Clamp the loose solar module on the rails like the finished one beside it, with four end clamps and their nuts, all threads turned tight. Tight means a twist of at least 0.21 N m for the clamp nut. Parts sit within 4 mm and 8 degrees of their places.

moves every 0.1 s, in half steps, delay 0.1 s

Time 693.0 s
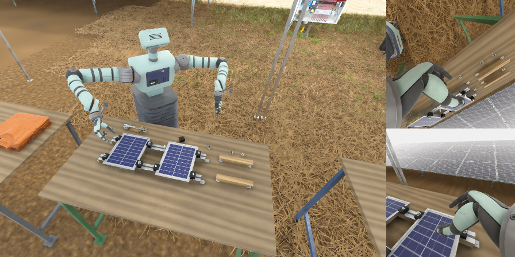C544 R392693431568572485479500402034t513507605i513571605m505536562e321653518 L543703496498503400524403497034t513493605i513429605m505464563e559672610

L426510457516458566500e489514428
L424508460517458564500e487512429
L420504463516458563500e483508431
L417504468515460561500e478508431
L419502474515462556500e477504437
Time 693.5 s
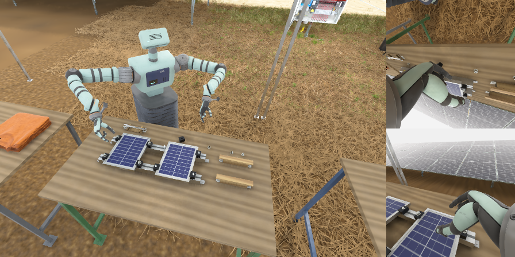C544 R392693431568572485479500402034t513507605i513571605m505536562e321653519 L525706485527523407571430503034t513493605i513429605m505464563e557674595

L418502478514462553500e475504441
L421498482513464551500e473502444
L424496486513468548500e473498449
L426496489512472545500e473498453
L431496492510474540500e474500456
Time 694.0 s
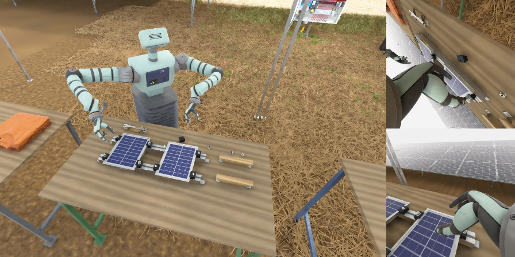C544 R392693431568572485479500402034t513507605i513571605m505536562e321653519 L502707479538553424592472526034t513493605i513429605m505464563e548675577

L438494493510476535500e475498462
L445496497508478532500e477498467
L451492498505482528500e479498472
L459494500505486523500e482500479
L470494502504488518500e485500482
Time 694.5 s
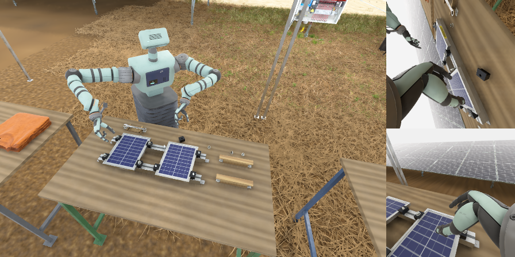C544 R392693431568572485479500402034t513507605i513571605m505536562e320653519 L488707478535568435591494541034t513493605i513429605m505464563e543674569

L478494502502492513500e489500487
L486496501502496508500e493500492
hold
hold
hold
L502510501
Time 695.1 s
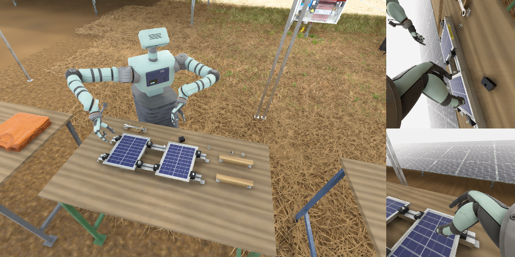C544 R392693431568572485479500402034t513507605i513571605m505536562e321653519 L483707477532572439589500546034t513493605i513429605m505464563e541673567

L504524497
L506546489
L509566484500502500500
L509576480e488548493
L509574480497502501500e485544494
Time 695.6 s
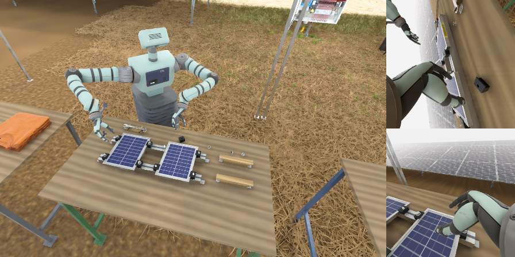C544 R392693431568572485479500402034t513507605i513571605m505536562e321653519 L485719474531572439589500546034t513493605i513429605m505464563e539683566

L510562482
L508548486500502500500
L509534487
L508522489
L507512492
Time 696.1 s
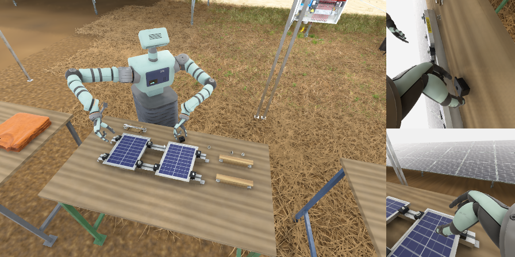C544 R392693431568572485479500402034t513507605i513571605m505536562e320653519 L487734469530572438590500544034t513493605i513429605m505464563e536690565

L503506495
hold
hold
hold
Lt500496500i500505500
L503498504497502501500
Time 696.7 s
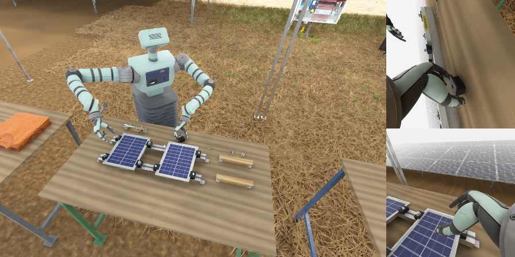C544 R392693431568572485479500402034t513507605i513571605m505536562e320653519 L487736467531572438590500544034t513493605i513429605m505464563e535691564

Lt500496500i500505500
L501496503500500500500t500496500i500505500
Lt500496500i500505500
Lt500496500i500505500
Lt500496500i500505500
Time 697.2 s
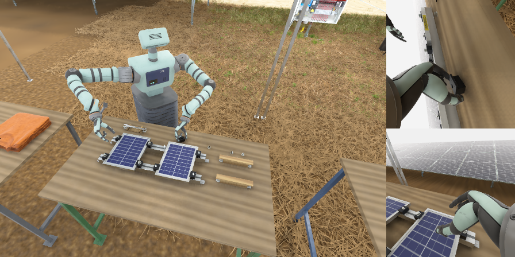C544 R392693431568572485479500402034t513507605i513571605m505536562e320653519 L488736467530572437590500544024t513487605i513437605m505464563e535691564

Lt500496500i500505500
Lt500499500i499500500
Lt500493499i500507499m500500499
Lt501486497i502514496m500500497
Lt501481495i503520494
Lm500500497
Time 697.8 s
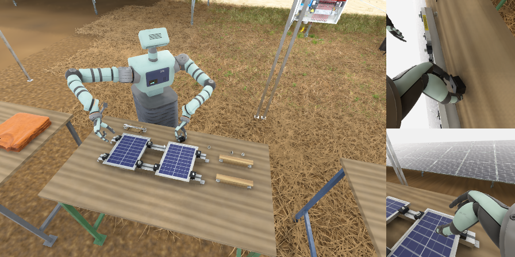C544 R392693431568572485479500402034t513507605i513571605m505536562e320653519 L488736467530572437590500544020t513484605i513440605m505464562e535691564

L500494504t501480495i502519495m500500497
L500488504
L501476503m500500497
L501460503e506472494
L501442503e507460495
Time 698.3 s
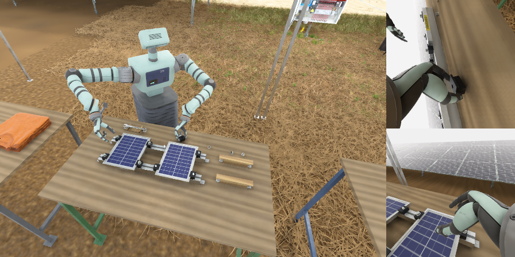C544 R392693431568572485479500402034t513507605i513571605m505536562e320653519 L488733467530572437590501544019t513484604i513441605m505463557e536688564

L501428503m500500498e507454495
L498422504e505452496
L500428504e504456497
L500442504m500499498
L501462503
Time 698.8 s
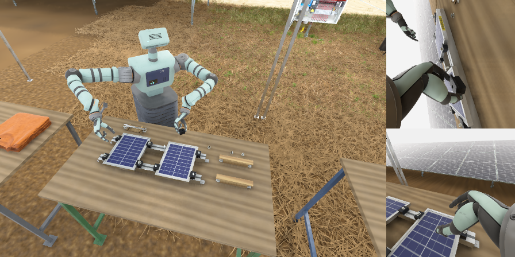C544 R392693431568572485479500402034t513507605i513571605m505536562e320653519 L488716468530572437590500544019t513484604i513441605m505463555e538678564

hold
L501494503
L501496503
hold
hold
hold
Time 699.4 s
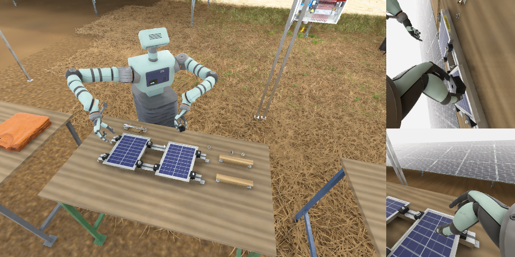C544 R392693431568572485479500402034t513507605i513571605m505536562e320653519 L488711468530572437590500544019t513484604i513441605m505462553e538675563

B501501498
B503505492
R501496503 B507511482
B512517472
B516522464
B519527456
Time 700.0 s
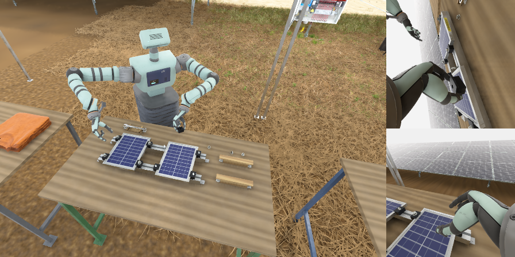C544 R387693433567572481473500404034t513507605i513571605m505536562e323653526 L485711463526572435593500538019t513484604i513441605m505462553e543675554

B523532448
B526536441
B529539435
B531542430
B533544425
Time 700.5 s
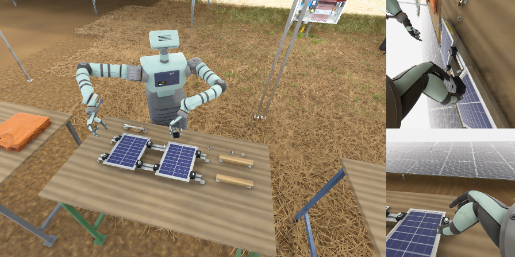C544 R374693442561572466452500412034t513507605i513571605m505536562e332653548 L477711450511572431599500517019t513484604i513441605m505462553e553675524

B535546423
B536547421
B536548420
B536547420
R501496503501500498500 B536546422
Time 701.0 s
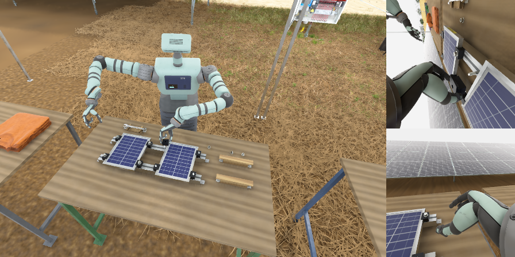C544 R361693458548572450428500430034t513507605i513571605m505536562e352653572 L461712435490572431599500487019t513484604i513441605m505462553e555675483

B534545424
R500498500500500500500 B532543428
B530540433
R503496504 B528537438
B524533445
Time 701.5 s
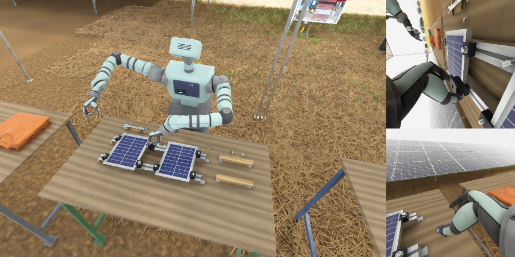C544 R353693474535572440413500450034t513507605i513571605m505536562e370653586 L444712427473572436593501462019t513484604i513441605m505462553e549675454

B520529453
B517524461
B514519469
B509513478
B505507487
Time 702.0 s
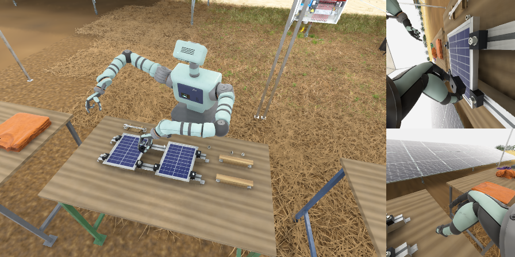C544 R350693486523572434406500467034t513507605i513571605m505536562e388653594 L432712424462572442584501446019t513484604i513441605m505462553e539675431

hold
hold
hold
hold
hold
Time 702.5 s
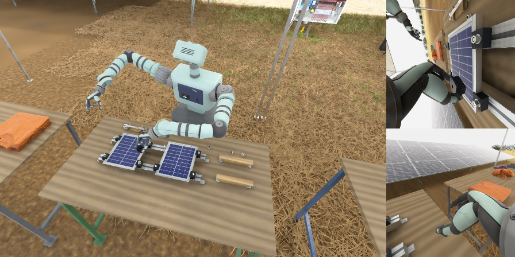C544 R350693488523571434405500468034t513507605i513571605m505536562e389653594 L430711425462572442584500445019t513484604i513441605m505462553e538675430

hold
hold
hold
L511496506500508500500
L524498511500518500500
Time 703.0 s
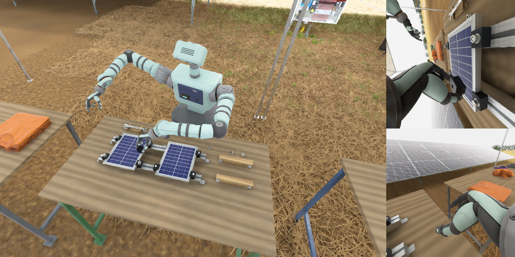C544 R350693488523572434405500468034t513507605i513571605m505536562e388653594 L430712424461572442583500444019t513484604i513441605m505462553e539675430

L541500516500534500500
L553500520500546500500
L560498524500554500500
L561498526500558500500
L560498528500558500500
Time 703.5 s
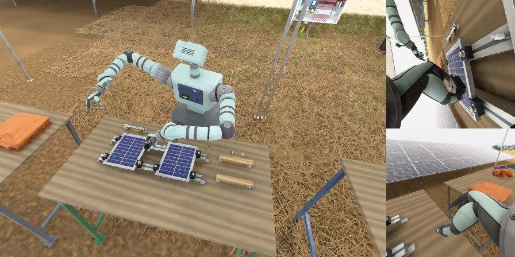C544 R350693488523572434405500468034t513507605i513571605m505536562e388653594 L441712429445572458561500421019t513483604i513441605m505462553e550675428

L560498528502560501500
L561498526502560501500
L559498525500558500500
L557498524500558500500
L553498524501554498500
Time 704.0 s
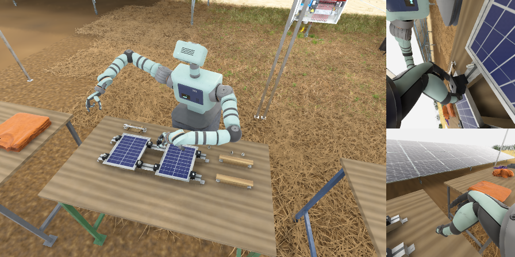C544 R350693488523572434405500468034t513507605i513571605m505536562e388653594 L456713437431572492511499401019t513483604i513441605m505462553e558680428

L540498519501540498500
L526498512501526498500
L515498506
L507498504500504500500
hold
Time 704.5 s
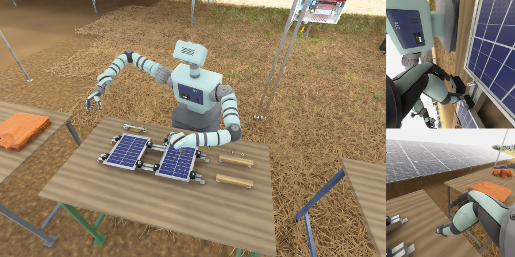C544 R350693488523572434405500468034t513507605i513571605m505536562e388653594 L465713441432572514479500402019t513483604i513441605m505462553e558679428

hold
hold
L497500501
L492504502501502498500
L489508503
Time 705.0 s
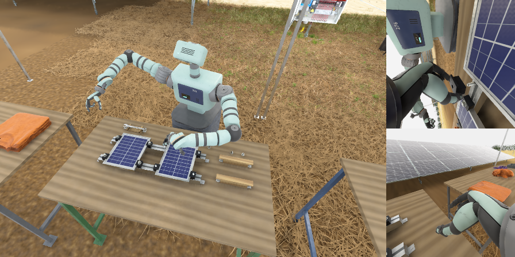C544 R350693488523572434405500468034t513507605i513571605m505536562e388653594 L464714442432572515478500402019t513483604i513441605m505462553e557679428

L488510505
L494508503
L502506501
L504502502
hold
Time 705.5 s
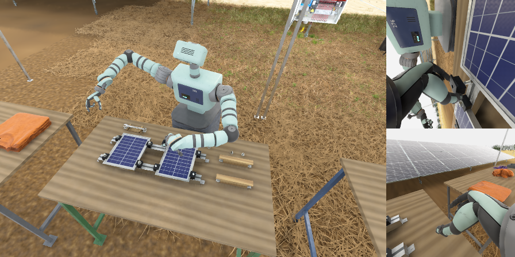C544 R350693488523572434405500468034t513507605i513571605m505536562e388653594 L462716442433572516478501402019t513483604i513441605m505462553e554681428

hold
L502498501
L502500501
L504504502
L504506502
L504506502
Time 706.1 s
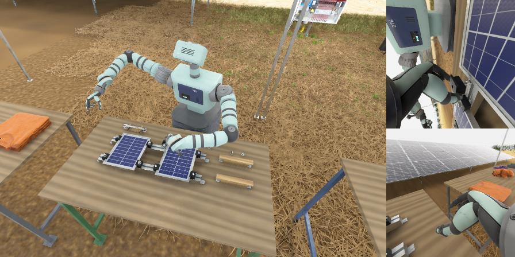C544 R350693488523572434405500468034t513507605i513571605m505536562e388653594 L462718442433572516478501402019t513483604i513441605m505462553e554681429

L504506502
L502506501
L502504501
hold
hold
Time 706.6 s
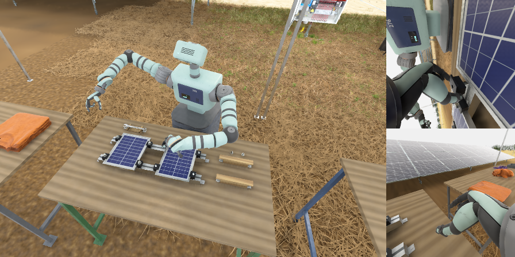C544 R350693488523572434405500468034t513507605i513571605m505536562e388653594 L462720442433572516478501403019t513483604i513441605m505462553e554682429

hold
L504498500503502504500
L504502500505502507500
L504504500507502508500
L505506498509502509500
L504506500505502507500
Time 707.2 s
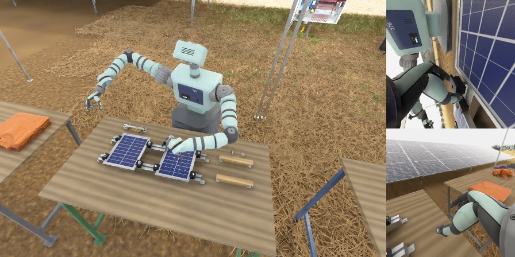C544 R350693488523572434405500468034t513507605i513571605m505536562e388653594 L462721442430568520476503403019t513483604i513441605m505462553e555686429

L502508501
L502504501
L504502502
hold
hold
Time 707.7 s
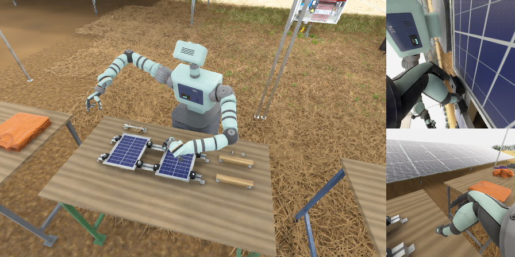C544 R350693488523572434405500468034t513507605i513571605m505536562e388653594 L462723442428566521475504403019t513484604i513441605m505462553e555687430

hold
L502500501497500496500
L501504503495498493500
L501508503493498492500
L501510503492498493500
L503508504494498494500
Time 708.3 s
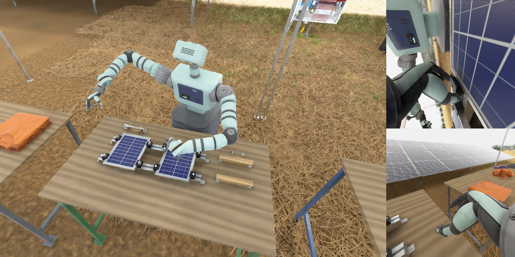C544 R350693488523572434405500468034t513507605i513571605m505536562e388653594 L462724442431570518476502403019t513484604i513441605m505462553e554686429

L504504502
hold
hold
L502498501t502485497i502515496
Lt501495499i501505499
Lt500501500i500499500
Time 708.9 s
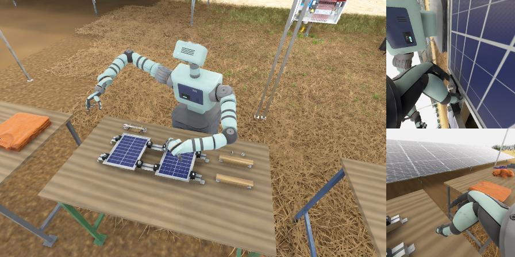C544 R350693488523572434405500468034t513507605i513571605m505536562e388653594 L462726442433572516477500403020t513484604i513440605m505462553e554686429

Lt500501500i500499500
Lt500502500i500498500
L504498502t500502500i500498500
Lt500505500i500494500m500500501
Lt500509500i500490500m500501505
Lt500506500i500492500m500500505
Lm500500505
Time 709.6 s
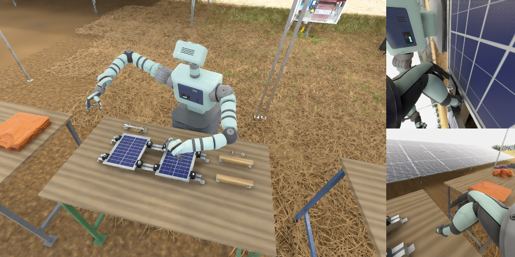C544 R350693488523572434405500468034t513507605i513571605m505536562e388653594 L462726442433572516477500403034t513493604i513430606m505463557e554686429

Lm500500505
hold
hold
L506490501m500500501
L510482499m500500501
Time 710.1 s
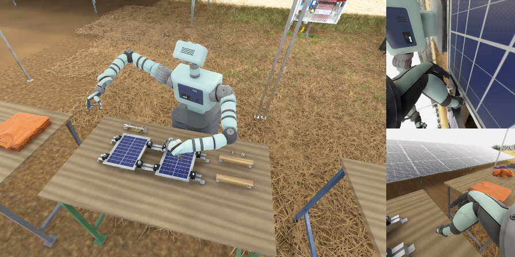C544 R350693488523572434405500468034t513507605i513571605m505536562e388653594 L462726442433572516477500403035t512493604i513429606m505463562e554685429

L517466498
L524452497501498498500
L539450503499496493500
L554458509499494486500
L570472513500490479500
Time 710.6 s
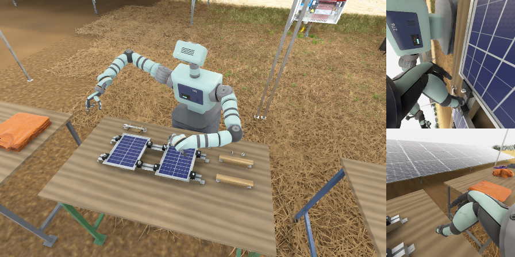C544 R350693488523572434405500468034t513507605i513571605m505536562e388653594 L469716442435575514480501402035t512493604i513428606m505463562e560680428

L583484516498486474500
L588492518498484470500
L590492519500484470500
L588492518500486470500
L588494518501486469500
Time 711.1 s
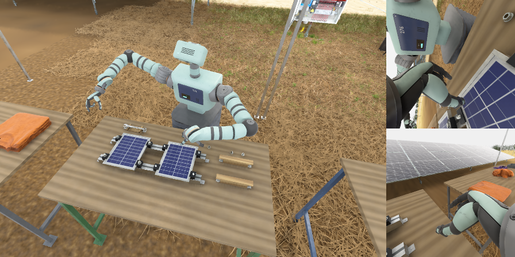C544 R350693488523572434405500468034t513507605i513571605m505536562e388653594 L494713447457590504496502400035t512493604i513428606m505463562e581669432

L588494518504484468500
L589494517505484471500
L589494517505484471500
L586494517507484470500
L584494517507486470500
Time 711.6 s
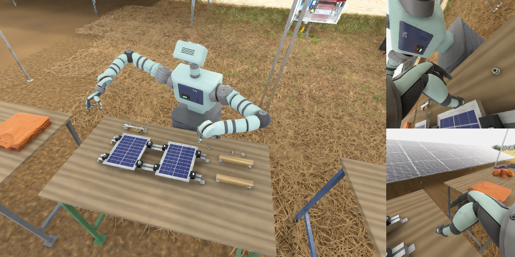C544 R350693488523572434405500468034t513507605i513571605m505536562e388653594 L518712451482598503512505401035t512493604i513428606m505463562e596662440

L578494515505486473500
L558496511504490480500
L537496507503494486500
L519498503
L506498501
